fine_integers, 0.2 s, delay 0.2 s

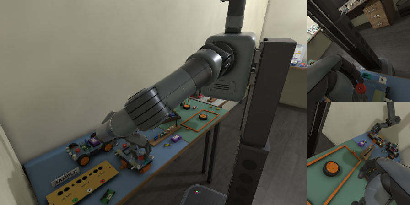R 267 -369 122, 0 1 -100, 12 99 1, 31, tips 17 14 109, 27 79 110, 6 44 75, -13 40 67. L 336 312 68, 1 -1 -100, 82 57 0, 23, tips 16 -27 124, 25 -66 125, 6 -66 125, -13 -40 67. Base. Camera -37 802 632, 46 -78 -42, -87 -49 -4
26720,-36863,12163,-1844,-31318,-88,3135,1710,1371,10919,2691,7914,11010,560,4399,7479,-1310,4022,6665,33611,31228,6818,14570,27696,-67,2273,1649,-2696,12401,2526,-6620,12475,560,-6618,12510,-1311,-4033,6691,0,0,0

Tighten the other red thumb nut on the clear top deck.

26720,-36876,12157,-1844,-31316,-89,3135,1701,1324,10919,2699,7928,11087,560,4400,7490,-1316,4021,6675,33610,31214,6777,14571,27692,-75,40,2132,-6574,10648,2315,-4608,11779,560,-4652,11571,-1311,-4033,6391,1,0,4
